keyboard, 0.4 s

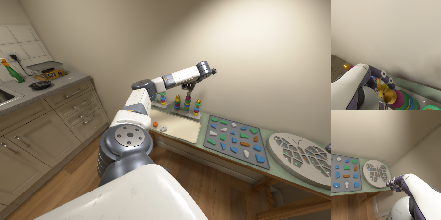R 365 184 138, 0 100 0, 89 0 46, 96, tips 15 -12 123, 21 106 124, 4 106 125, -13 107 122, -28 104 102. L 163 404 670, 0 100 0, 44 0 -90, 7, tips -2 -31 124, 32 -60 125, 7 -45 69, -10 -42 62, -22 -40 56. Base. Head 63 40. Camera 608, 0 64 77, 100 0 0

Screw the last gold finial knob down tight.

L> z13 thumb 20 7 0 index -19 -7 0
